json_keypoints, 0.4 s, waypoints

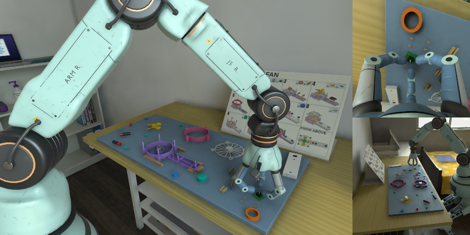R 365 -332 31, 0 0 -100, 29 96 0, 22, tips 0 -19 133, 16 9 132, -16 10 133. Base. Camera -111 -498 441, 67 64 -37, 67 -74 -6
{"arm": {"points": [364.4, -331.8, 150.9, 358.6, -351.7, 30.9, 370.9, -311.7, 31.0], "thumb": [0.0, -18.9, 132.7], "index": [16.3, 9.3, 132.2], "middle": [-16.3, 9.7, 132.6]}, "base": [0.0, 0.0, 0.000]}

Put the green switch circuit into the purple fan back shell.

{"arm": {"points": [364.5, -331.6, 140.9, 358.4, -351.8, 20.9, 371.2, -311.6, 20.9], "thumb": [0.0, -18.8, 132.7], "index": [17.1, 9.5, 132.4], "middle": [-16.5, 9.9, 132.8]}, "base": [0.3, 0.2, 0.000]}
